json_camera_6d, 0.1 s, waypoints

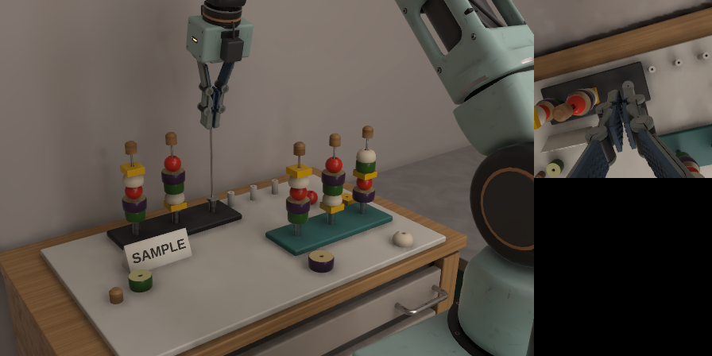R -103 -111 1081, -15 82 55, 81 -22 55, 2. Base. Camera 517, 0 -93 -37
{"arm": {"position": [-0.103, -0.111, 1.081], "rotation": [-0.569, -0.525, 0.633, 0.808, -0.216, 0.548], "gripper": 0.002}, "base": [0.000, 0.000, 0.000]}

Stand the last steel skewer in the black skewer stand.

{"arm": {"position": [-0.103, -0.106, 1.083], "rotation": [-0.570, -0.519, 0.637, 0.809, -0.219, 0.546], "gripper": 0.000}, "base": [0.001, 0.001, 0.000]}
